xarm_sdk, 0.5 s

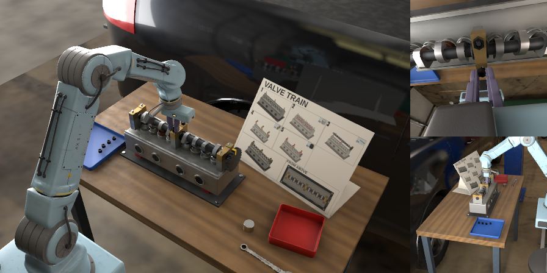R 575 24 194, 0 -1 -100, 10 -100 1, 12. Base. Camera -224 -666 1030, 63 44 -64, 57 -82 0
arm.set_servo_cartesian([574.7, 24.4, 194.0, 179.7, 0.0, 5.6])
arm.set_gripper_position(140)
base.move(0.0, 0.0, 0.0)

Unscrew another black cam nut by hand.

arm.set_servo_cartesian([570.9, 21.4, 193.1, 179.7, 0.2, 69.1])
arm.set_gripper_position(0)
base.move(0.0, -0.1, 0.0)
